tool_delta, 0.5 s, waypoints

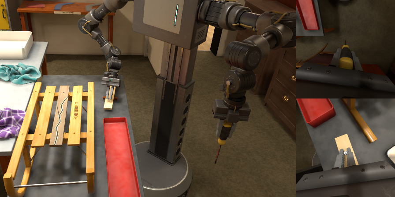R -160 964 1490, -7 82 -57, -99 0 13, 9. L 315 608 766, 0 100 0, 100 0 -7, 29. Base. Camera 1744, 5 54 84, 100 -8 0

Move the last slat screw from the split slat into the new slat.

R492500510500500500491 L500500500500500500471 B500500500
